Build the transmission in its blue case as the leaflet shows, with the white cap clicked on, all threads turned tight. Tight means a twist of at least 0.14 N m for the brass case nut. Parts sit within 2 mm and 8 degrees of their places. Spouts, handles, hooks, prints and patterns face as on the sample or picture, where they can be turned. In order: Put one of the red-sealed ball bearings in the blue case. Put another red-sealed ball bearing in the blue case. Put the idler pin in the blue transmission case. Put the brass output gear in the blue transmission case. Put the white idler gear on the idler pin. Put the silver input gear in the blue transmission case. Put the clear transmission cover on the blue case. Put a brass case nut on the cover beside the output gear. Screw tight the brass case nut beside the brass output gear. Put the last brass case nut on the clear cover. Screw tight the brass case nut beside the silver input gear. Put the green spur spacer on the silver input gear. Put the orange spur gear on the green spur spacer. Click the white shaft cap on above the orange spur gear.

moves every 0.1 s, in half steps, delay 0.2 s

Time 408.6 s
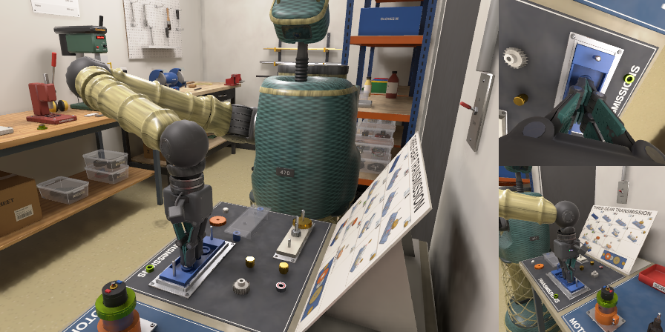C519 R473600404501600502408500540000e394521492

R592478455e564486434
R600488454
R600498454
R598502455497500500500
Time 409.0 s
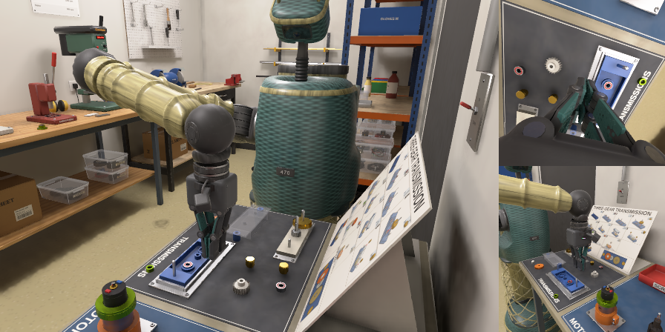C519 R488593397500600502408500540010e405516482

R589510458
R575518464
R549524477
R522524491
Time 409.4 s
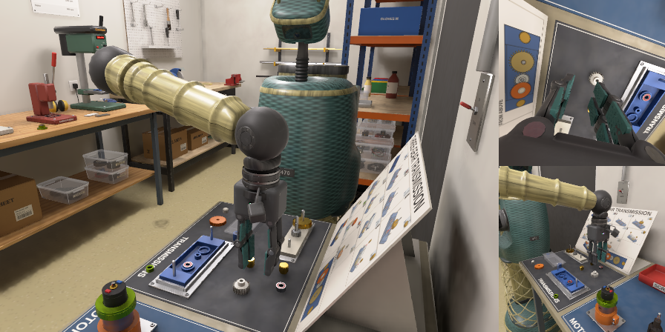C519 R509593387500600501408499540037e422515467

R506514497
hold
hold
hold
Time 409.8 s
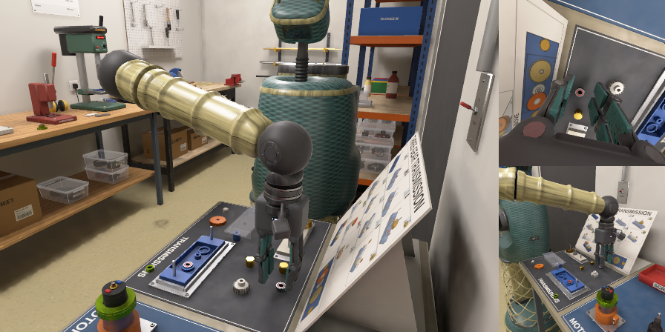C519 R516598384500600501408500540037e427517462

hold
hold
hold
R500510503e494510497
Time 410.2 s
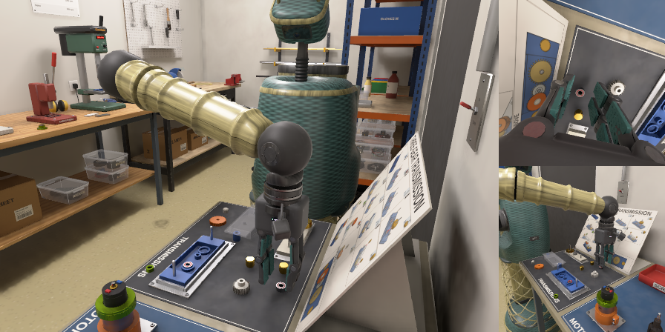C519 R516598384500600501408500540037e427517463

R499520501499500501490
R500528500
R501528501500500500500
R500520500
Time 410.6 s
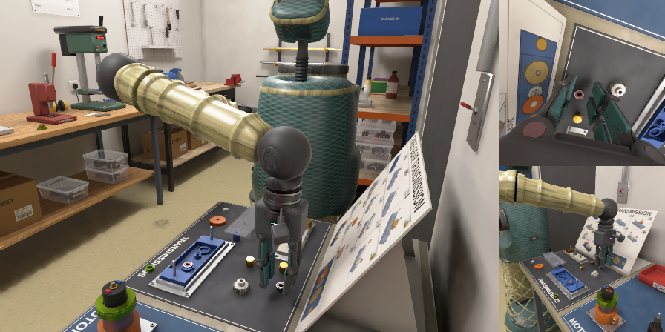C519 R516601384500600500408500540027e427518462

R499512499
R500508500
hold
hold
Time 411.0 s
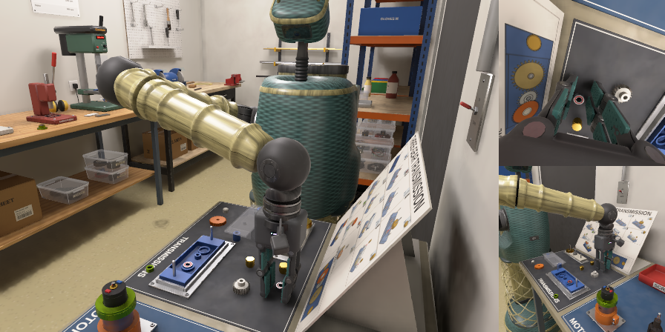C519 R516605384500600500408500540027e427520461

R500500500500500500484
hold
hold
hold
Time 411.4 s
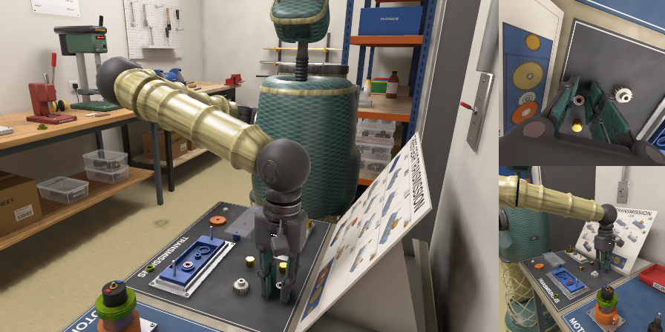C519 R516605384500600500408500540018e427521461

hold
R501500501500500500492
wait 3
R493482504
R483464512
R457456531
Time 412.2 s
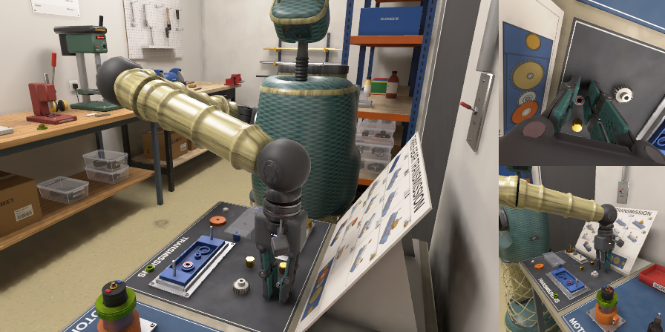C519 R516605385500600500408500540018e427521461

R431462550
R416472561
R411482565e420498573
R413492564
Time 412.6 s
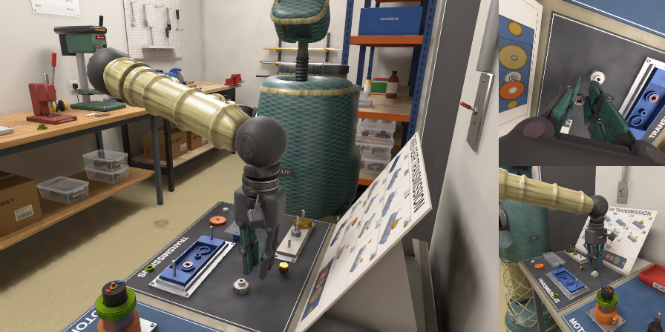C519 R504596392500600499408500540018e418516470

R411500562
R418508558
R432514549
R457520531
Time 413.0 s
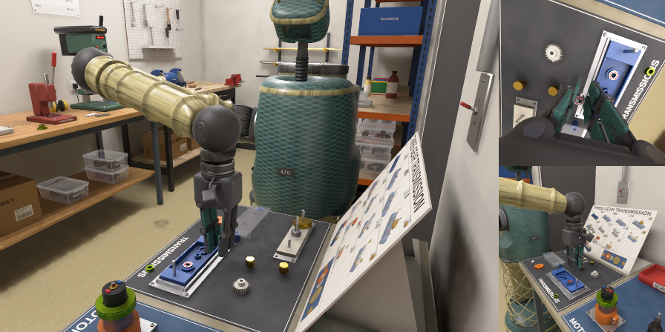C519 R485595406500600499408501540018e401516486

R479522513
R494516503
hold
hold
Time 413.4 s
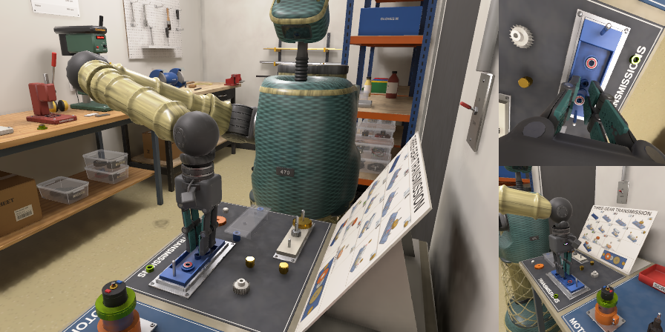C519 R477599412500600500408500540018e393518495

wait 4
R499504501
R499508501
R500512500
R500514500
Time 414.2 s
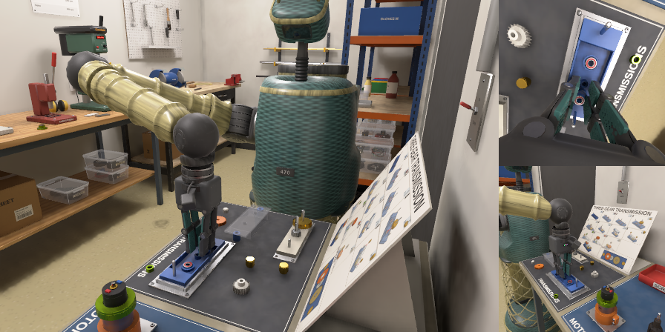C519 R477600412500600500408500540018e393518495

R500512500
Re497510497
hold
hold
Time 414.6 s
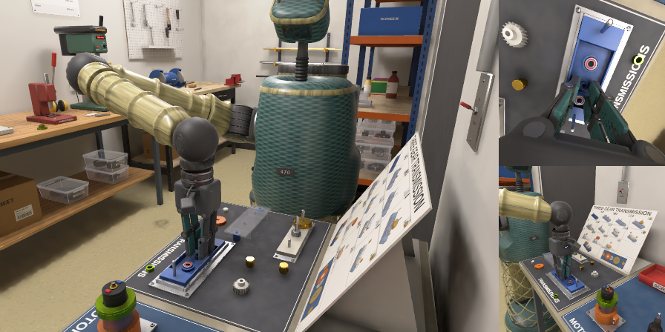C519 R476602412500600500408500540018e393519495

R500506500
R500504500499500501510
R500504500499500501506
hold
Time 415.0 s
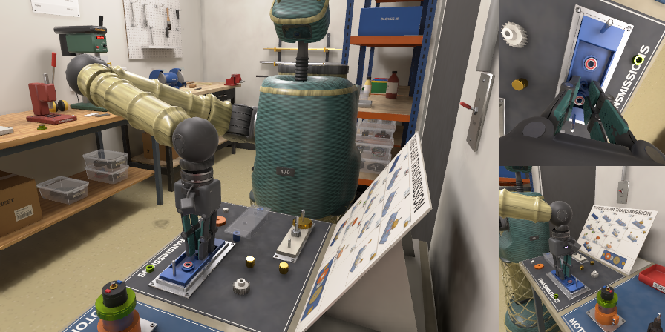C519 R476602412500600500408500540018e392520495

hold
R500498500
R500488500499500501500
R501478501496500502500
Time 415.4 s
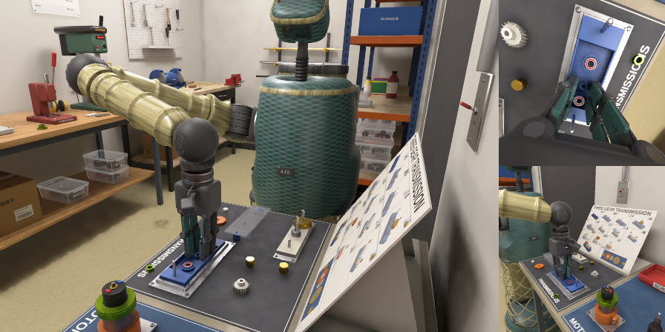C519 R476602412500600500408500540024e392520495

hold
hold
R500502497500500500476
R501500499
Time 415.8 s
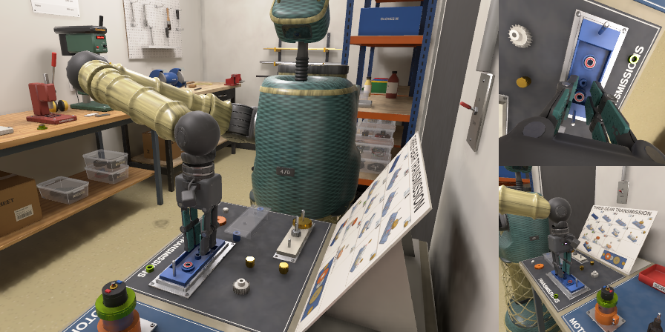C519 R477599412499600498408500540024e392518496

hold
hold
R500502500
R500512500
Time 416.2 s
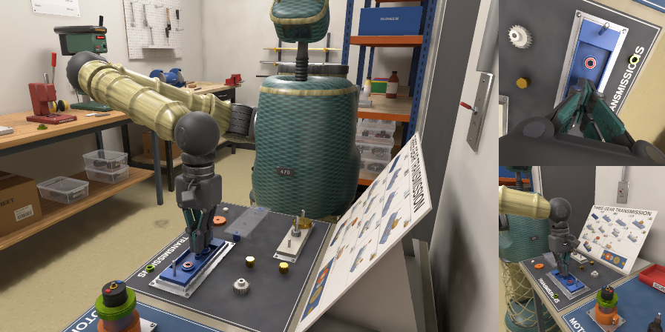C519 R477599412499600498408500540000e392518496

R500524500
R501528499
R500534500
R500540500
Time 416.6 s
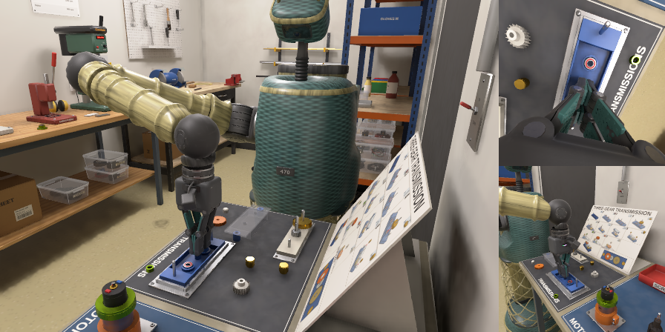C519 R476600412499600498408500540000e392518496

R500544500
hold
R500544500
hold
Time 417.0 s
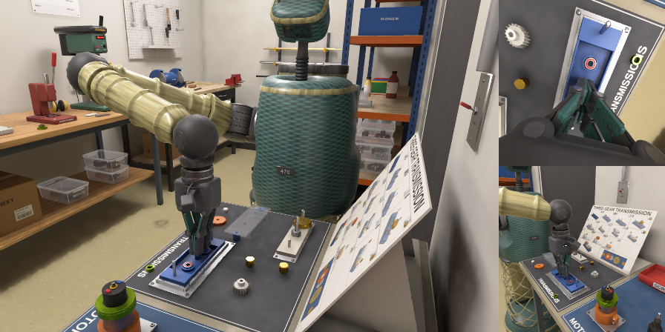C519 R476600412500600499408500540000e392519495

hold
R500530500
R500516500
R500504500
R500492500499500501531
R500480500
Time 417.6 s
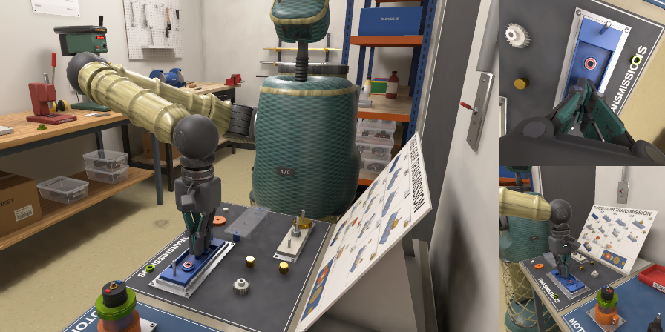C519 R477600412500600499408500540000e393519495

R501474501501500499500e499496504
R501476501e499498504
R500486500e501498501
R501492499
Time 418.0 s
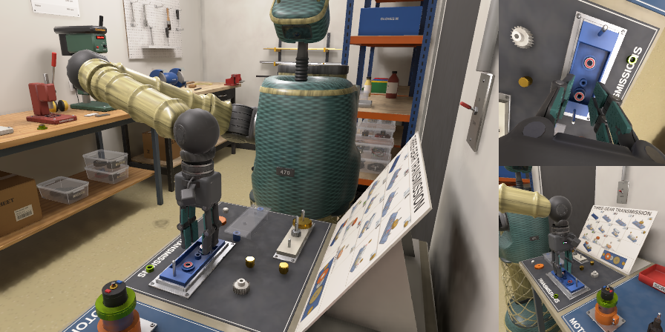C519 R477597412500600499408500540037e393517496

hold
hold
hold
hold
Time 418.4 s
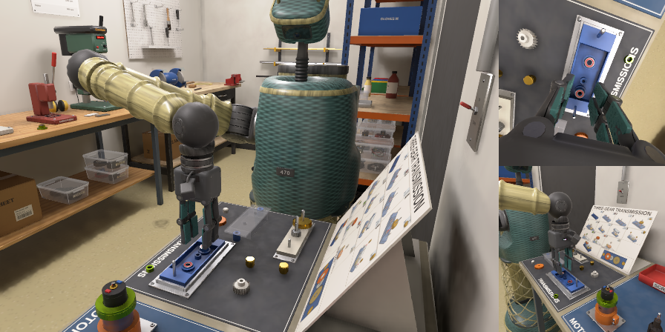C519 R477595412500600499408500540037e393517497

R500510500506500497487
R500518500510500495500
R500520500513500495500
R500518500511500497500
R500516500506500497500
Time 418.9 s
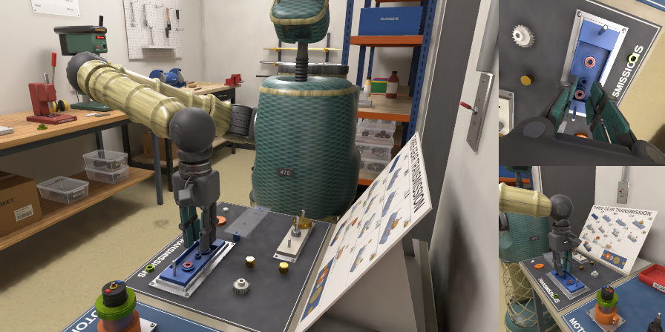C519 R476597412502600504408500540024e393518496

R500514500
R500512500
R503510500
R503508500
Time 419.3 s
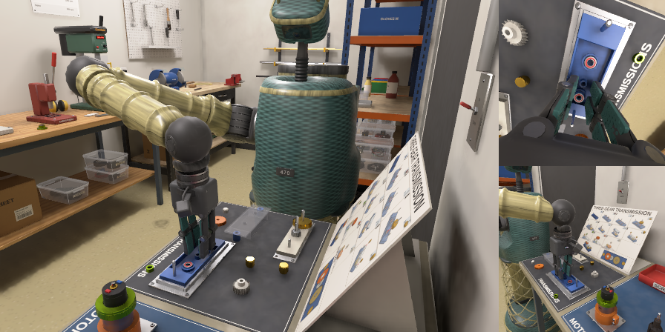C519 R476601412504600508408500540024e393521494

hold
R500502500
R500500500501500501487
hold
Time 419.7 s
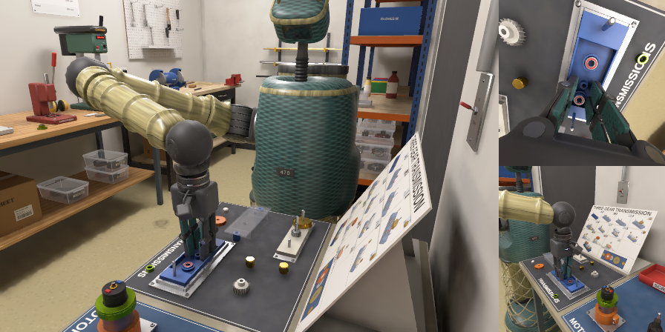C519 R476602412504600508408500540024e393521493

R501500499500500500500
hold
hold
hold
R500496500496500502500
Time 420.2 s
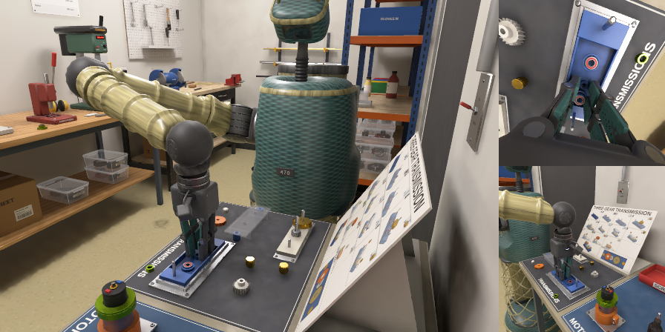C519 R476602412504600509408500540018e393521493

R501492501492500503500
R501488501487500505500
R500490500487500505500
R500494500493500504500
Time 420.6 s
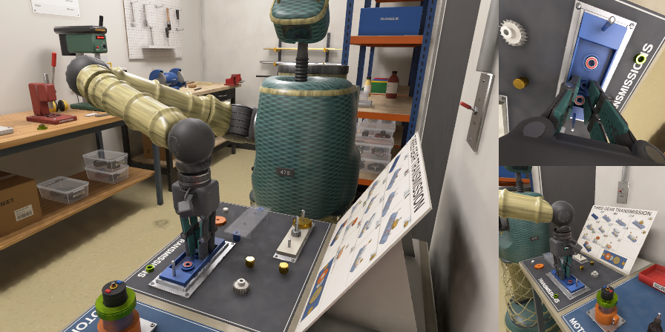C519 R477601412502600505408500540018e393520494

hold
hold
hold
hold
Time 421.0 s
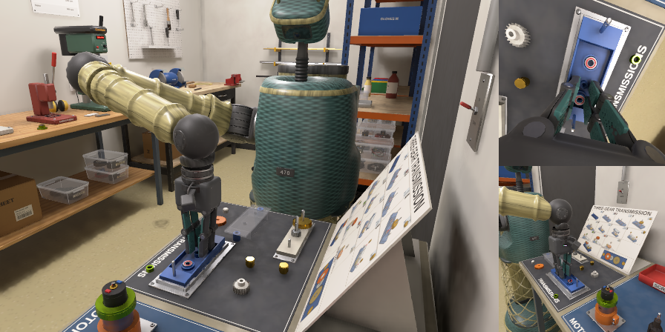C519 R477600412500600500408500540018e393518495

R501502499496500502500
R501504501492500503500
R501504501492500503500
R501504501492500503500
R501504501494500503500
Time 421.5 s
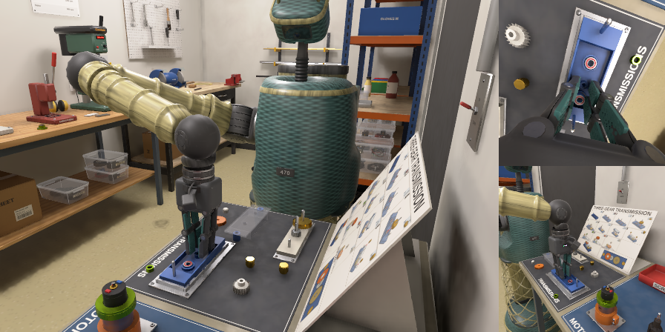C519 R477601412499600497408500540018e393518496

R500502500496500502500
R500502500
R500506500499500501500
hold
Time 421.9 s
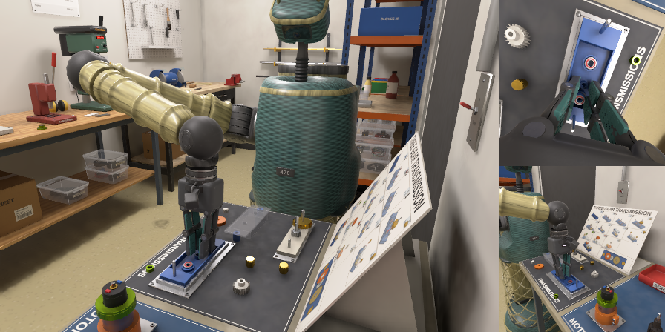C519 R477602412497600493408500540018e392518497

hold
hold
R500506500500500500510
R500506500500500500506
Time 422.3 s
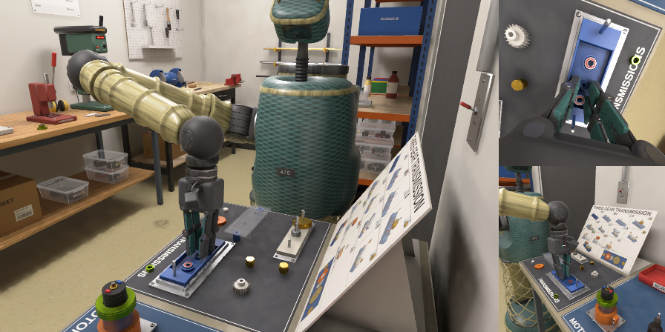C519 R477602412497600492408500540018e392517497

hold
hold
R500498500503500500500
R500486500510500495500
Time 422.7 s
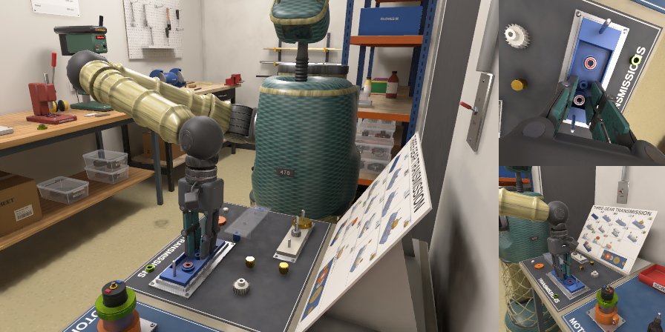C519 R477602412497600492408500540024e392517497

R501480499510500495500
R500488497
R501498499503500500500
hold
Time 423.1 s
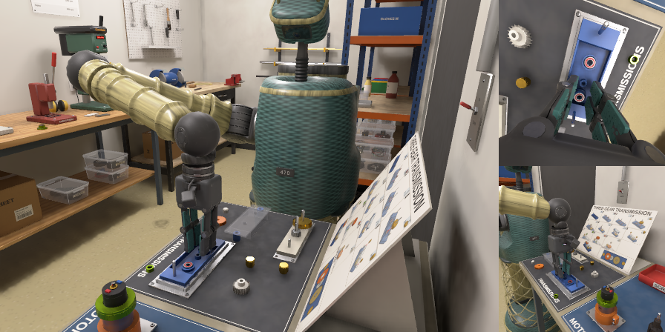C519 R477599412499600497408500540024e393517496

R500500500500500500500
R500500500500500500476
hold
hold
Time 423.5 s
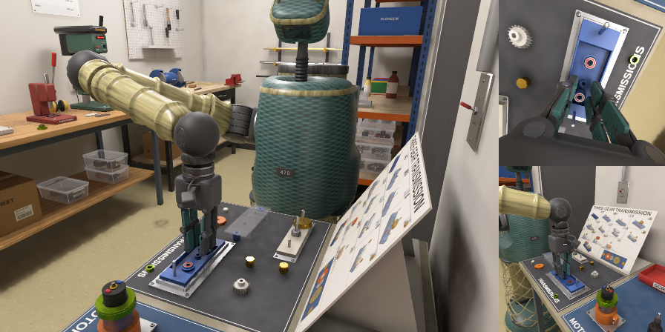C519 R477599412499600498408500540024e393517496

hold
R500502500
R500512500
R500522500e494518495
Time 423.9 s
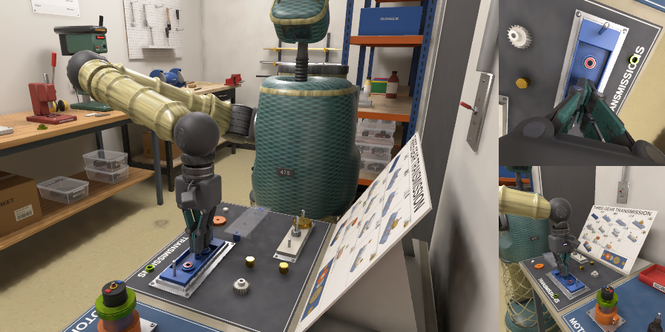C519 R477599412499600499408500540000e393517496

R501526499e496518493
R501526499
R500530497
R499534499
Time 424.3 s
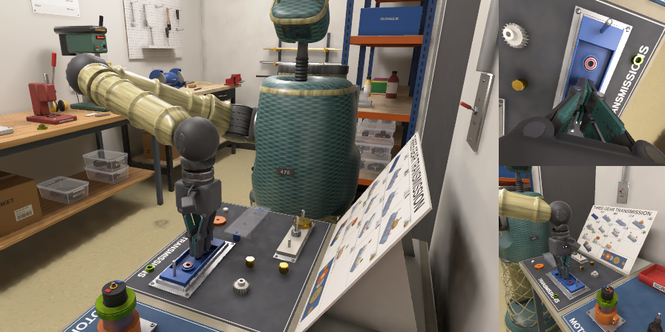C519 R477602412500600499408500540000e392519495

hold
hold
R500516500
R501498501496500502500
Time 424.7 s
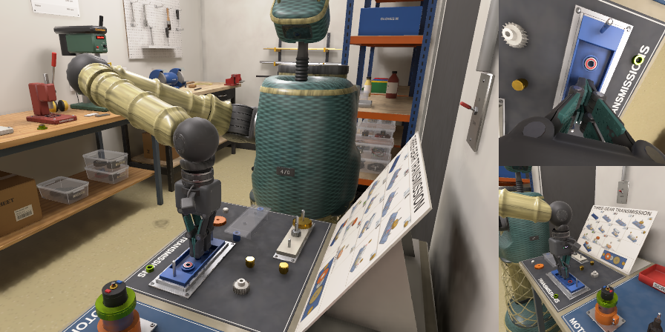C519 R477602412500600500408500540000e392520495

R507478501
R517458502
R548452504500500500500
R582458506
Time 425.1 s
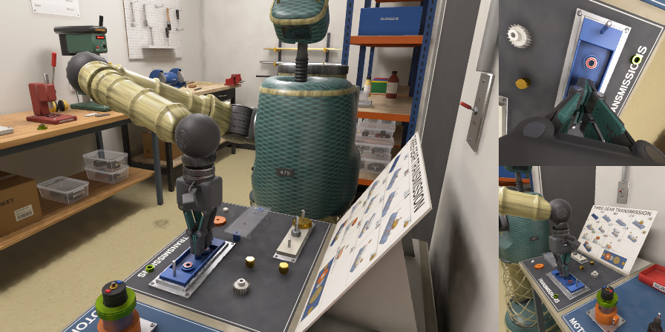C519 R477599412499600498408500540000e393518496

R602470508503500500500e552472450
R609478509503500500532e558478444
R611488508501500499500
R609496509
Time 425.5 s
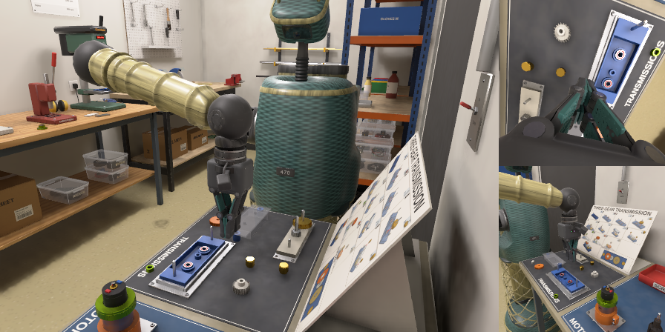C519 R495590414499600499409500540000e401511489

R599506508
R584514507501500499500
R554520504
R526522502
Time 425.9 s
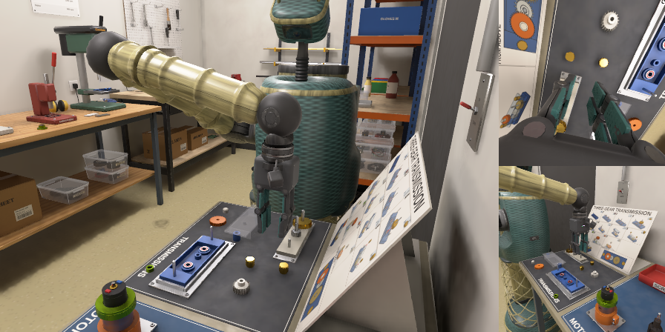C519 R518590416499600500409499540032e416506478

R507514501
hold
hold
hold
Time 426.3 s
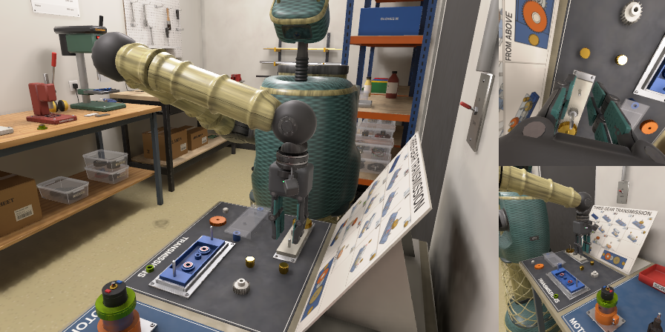C519 R523594416500600500409500540032e421507473

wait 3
R500510500
R500522500500500500482
R500528500e497518492
R500528500
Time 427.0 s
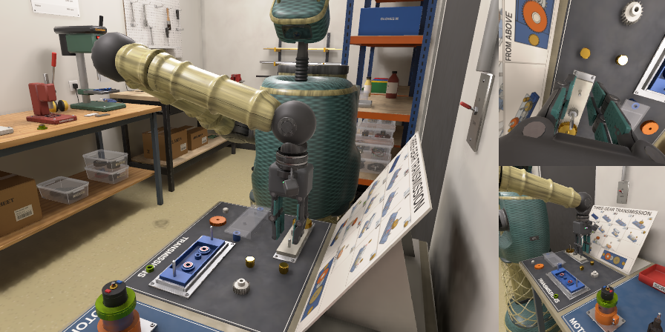C519 R523595416500600500409500540032e421507473

R500520500
R501512501
R501506501
hold
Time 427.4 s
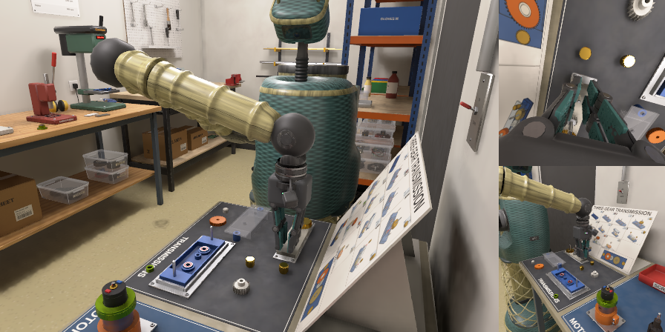C519 R523600416500600500409500540014e421510471

hold
R501500501500500500486
hold
hold
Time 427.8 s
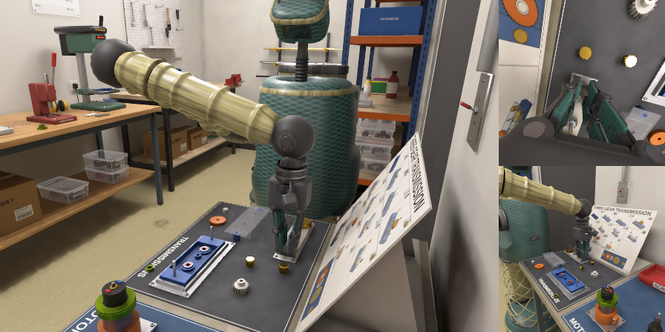C519 R523601416500600500409500540014e421511471

hold
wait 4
R500482500
R494464497
R470456494
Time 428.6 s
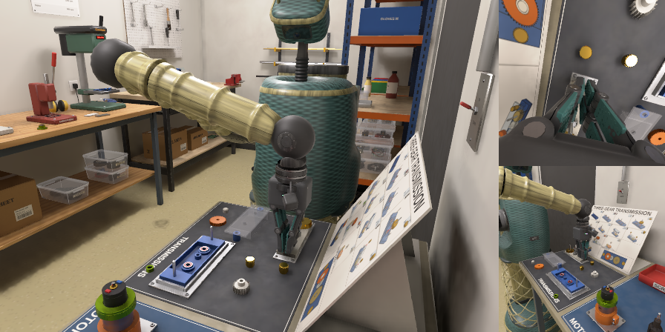C519 R523601416500600500409500540004e421511471

R439458489
R416468484
R405480482e441514546
R403488480e442520544
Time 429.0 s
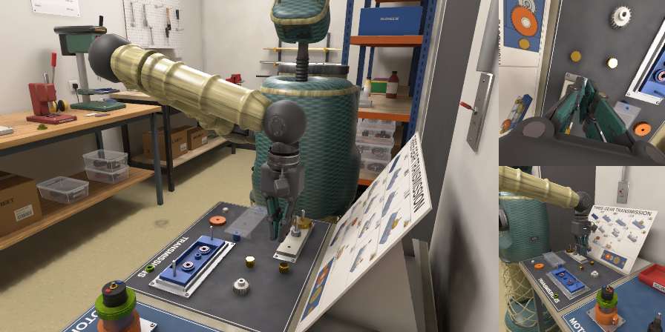C519 R517593415500600500408500540004e416508476

R402494479
R400502480
R405506482
R415514483
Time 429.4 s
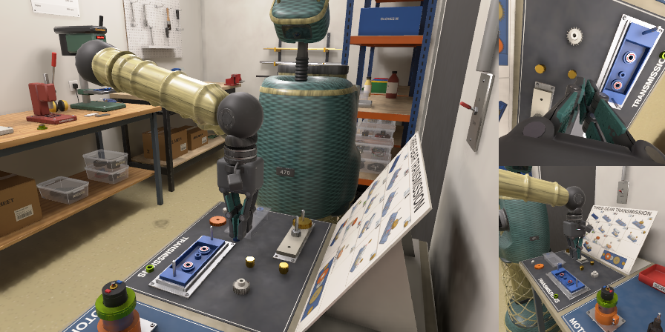C519 R495590410501600500408501540004e403511486

R429520485
R459522491
R481520496
R496512499
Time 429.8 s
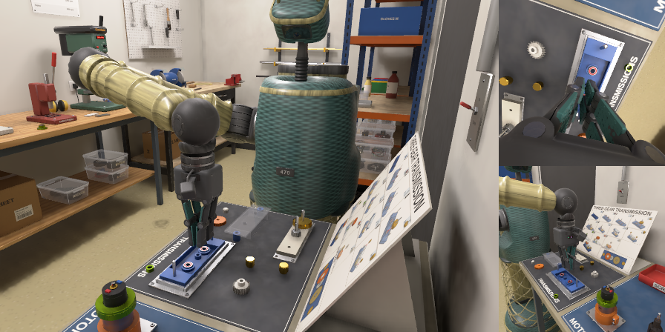C519 R476593407501600500408501540004e395516494

hold
hold
hold
hold
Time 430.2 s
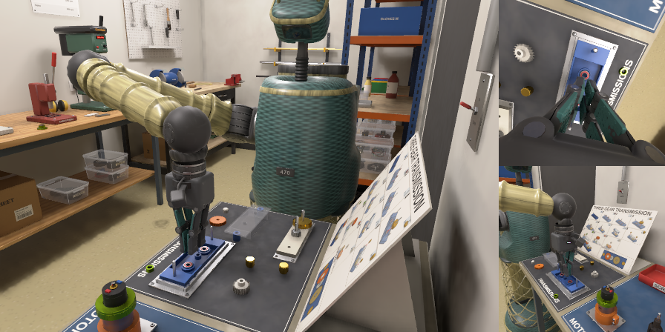C519 R474596406500600500409500540004e394517494

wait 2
R503504500
R503510500
R501514499
R501514499e496514496
R500512500
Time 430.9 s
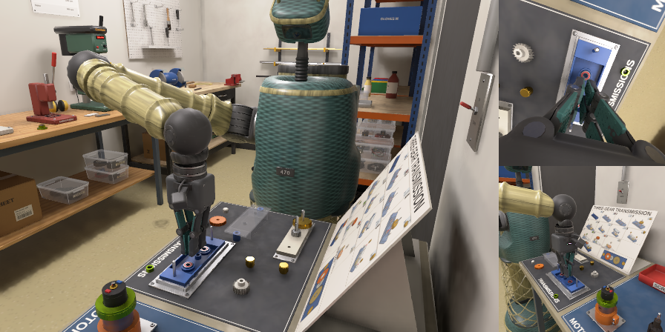C519 R474597406500600500409500540004e394518494

R500510500
R500508500
hold
hold
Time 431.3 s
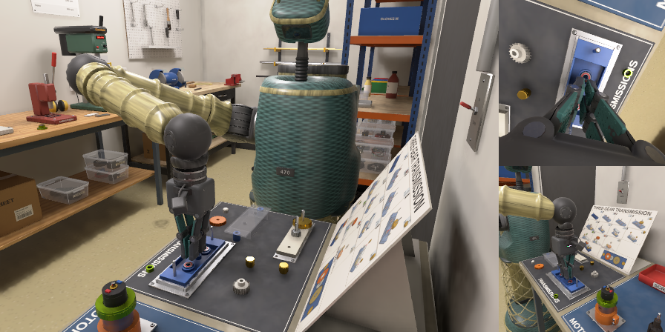C519 R474599406500600500409500540004e394520493

R500504500500500500510
R500504500500500500506
hold
hold
R503488500499500501500
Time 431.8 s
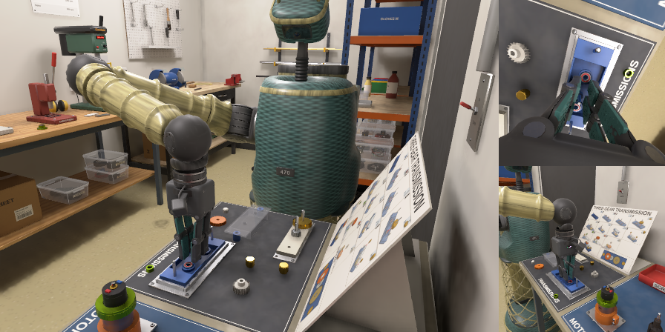C519 R474600406500600500409500540016e393520493

R503470500496500502500
R501468501496500502500
R499484501
hold
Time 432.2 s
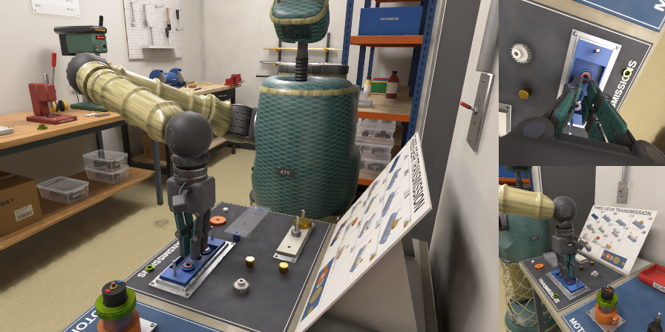C519 R474597406500600499409500540012e394518494

R500502497500500500488
hold
hold
hold
